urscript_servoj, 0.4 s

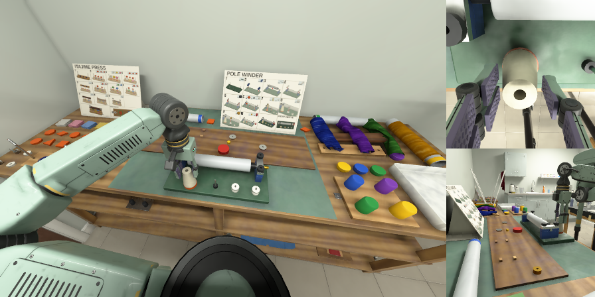R joints -90 98 72 129 72 99 144, 547 140 98, 0 0 -100, -11 -99 0, 46. Torso joints 618. Base. Head 2 45. Camera 237 2 530, 71 2 -71, 3 -100 0
servoj([-1.5623, 1.7101, 1.2490, 2.2553, 1.2556, 1.7208, 2.5118])
rq_move(158)
set_torso([0.618])
set_base([0.000, 0.000, 0.0000])
set_head([0.0315, 0.7853])

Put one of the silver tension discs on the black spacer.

servoj([-1.5626, 1.7458, 1.2168, 2.2346, 1.2101, 1.7269, 2.5190])
rq_move(150)
set_torso([0.617])
set_base([0.000, 0.000, 0.0001])
